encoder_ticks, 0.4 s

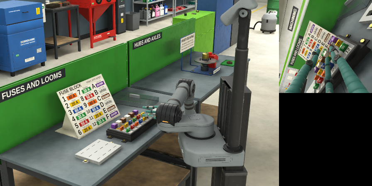R joints -5 119 75 85 66 96 11, 296 -510 923, 83 -54 -13, -55 -77 -33, 40. Torso joints 748. Base. Camera 426 1730 1875, -4 -94 -35, -100 4 0
1996,3404,2896,3017,2800,3138,2173,40,748,0,0,2048

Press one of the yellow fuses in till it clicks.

1942,3388,2711,3057,2804,2862,2041,0,747,0,0,2048
